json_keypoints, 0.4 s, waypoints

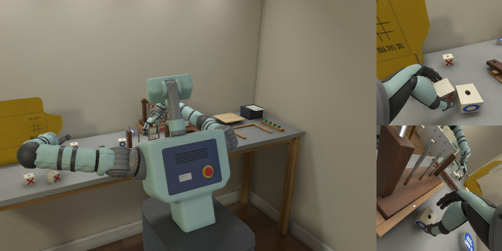R 654 -107 864, -1 0 -100, -17 99 0, 52, tips 13 7 105, 18 71 106, 4 72 105. L 620 353 834, 11 -57 -82, -98 -19 0, 52, tips 13 -7 104, 18 -72 105, 3 -71 105. Base. Camera -930 544 1526, 82 -46 -34, -48 -88 2
{"right": {"points": [654.1, -107.0, 983.8, 659.5, -141.9, 863.7, 647.6, -71.4, 863.9], "thumb": [12.8, 7.3, 104.7], "index": [17.7, 71.2, 105.6], "middle": [3.5, 71.7, 105.3]}, "left": {"points": [606.4, 421.3, 931.5, 584.4, 346.3, 833.6, 654.8, 360.0, 833.6], "thumb": [12.7, -7.3, 104.4], "index": [17.7, -71.7, 105.4], "middle": [3.4, -71.4, 105.3]}, "base": [0.0, 0.0, 0.000]}

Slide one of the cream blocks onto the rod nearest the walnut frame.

{"right": {"points": [654.0, -107.4, 983.9, 659.4, -142.4, 863.8, 647.4, -71.6, 864.1], "thumb": [12.9, 7.0, 104.7], "index": [17.7, 71.1, 105.6], "middle": [3.5, 72.0, 105.3]}, "left": {"points": [606.3, 421.5, 923.1, 600.2, 349.7, 825.2, 638.8, 357.3, 825.1], "thumb": [12.7, -21.0, 104.4], "index": [17.7, -56.4, 105.4], "middle": [3.4, -56.3, 105.4]}, "base": [0.0, 0.1, 0.000]}
